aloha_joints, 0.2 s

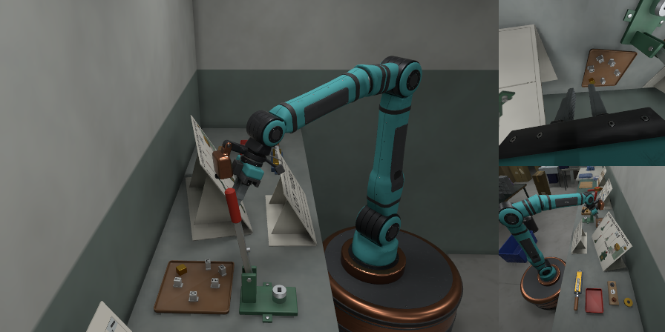R joints -33 -3 104 -3 52 18, 621 355 177, 40 21 -89, -30 95 9, 25. Base. Camera 599 1356 795, -2 -89 -45, -100 3 -1
[-0.579, -0.055, 1.813, -0.057, 0.911, 0.323, 0.23, 0.000, 0.000, 0.000]

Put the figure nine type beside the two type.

[-0.638, 0.042, 1.781, -0.082, 0.843, 0.253, 0.23, 0.000, 0.000, 0.000]
